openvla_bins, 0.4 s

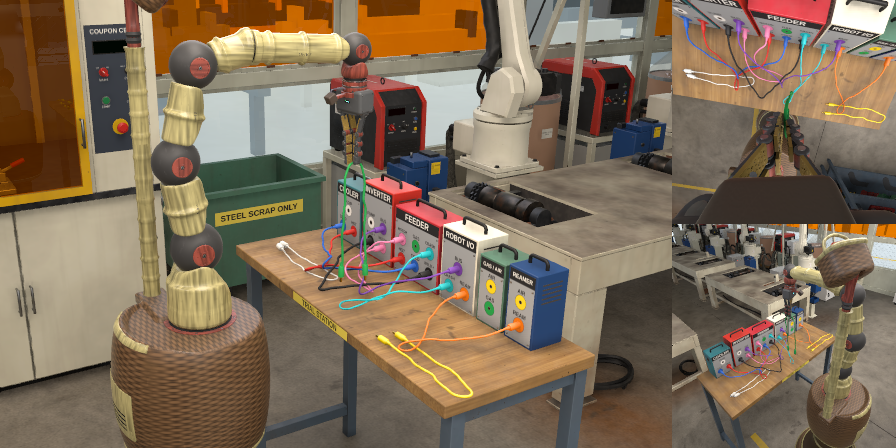R 48 -175 2093, 0 93 36, 68 26 -68, 5. Base. Camera 958, 1 -94 -34

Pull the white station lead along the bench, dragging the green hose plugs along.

172 167 86 127 122 126 0 128 128 128
